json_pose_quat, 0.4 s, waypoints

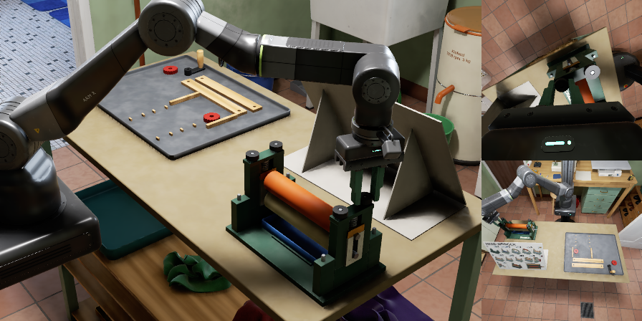R 504 -560 188, 0 0 -100, -94 33 0, 26. Base. Camera -288 -1275 890, 50 70 -51, 81 -59 -1
{"arm": {"position": [0.504, -0.560, 0.188], "rotation": [0.000, -0.580, 0.815, -0.001], "gripper": 0.026}, "base": [0.000, 0.000, 0.000]}

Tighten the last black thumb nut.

{"arm": {"position": [0.504, -0.559, 0.187], "rotation": [0.002, -0.198, 0.980, 0.002], "gripper": 0.000}}
